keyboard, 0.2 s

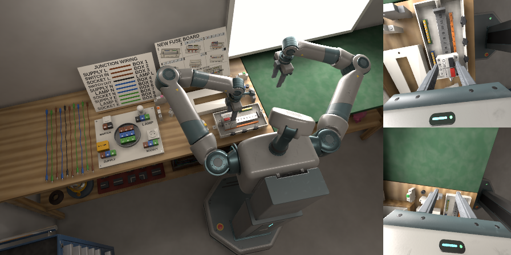R 435 1196 919, 0 100 0, 25 0 -97, 56. L 185 1302 769, 0 100 0, 23 0 -97, 56. Base. Camera 1408, -3 88 47, 100 3 0

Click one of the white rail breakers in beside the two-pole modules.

L> a47 r2 w11 e6
